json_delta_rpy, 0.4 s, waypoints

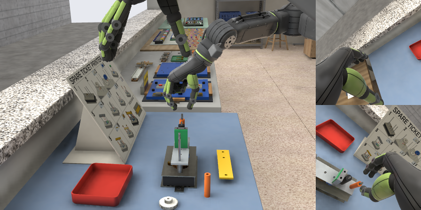R 495 -342 176, 0 1 -100, 100 -6 0, 27, tips 15 26 124, 24 68 125, 6 68 125, -10 40 66, -21 39 59. L 551 66 410, 0 0 -100, -100 0 0, 96, tips 15 12 123, 21 -106 124, 4 -106 125, -13 -107 122, -28 -104 102. Base. Camera 503 619 513, 6 -94 -33, -100 -5 -3

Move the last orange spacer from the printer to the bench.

{"right": {"position": {"x": 0.2, "y": -4.1, "z": -54.8}, "rotation": {"roll": -0.6, "pitch": 0.3, "yaw": 0.0}, "thumb": {"thumb_x": 0.0, "thumb_y": 0.1, "thumb_z": 0.0}, "index": {"index_x": 0.0, "index_y": 0.1, "index_z": 0.0}, "middle": {"middle_x": 0.0, "middle_y": 0.3, "middle_z": 0.0}, "ring": {"ring_x": -0.1, "ring_y": 0.1, "ring_z": 0.0}, "little": {"little_x": 0.3, "little_y": 0.0, "little_z": 0.1}}, "left": {"position": {"x": 0.0, "y": 0.5, "z": 0.0}, "rotation": {"roll": -0.1, "pitch": 0.1, "yaw": 0.0}}, "base": {"forward": -0.1, "left": 0.0, "turn_left": 0.0}}
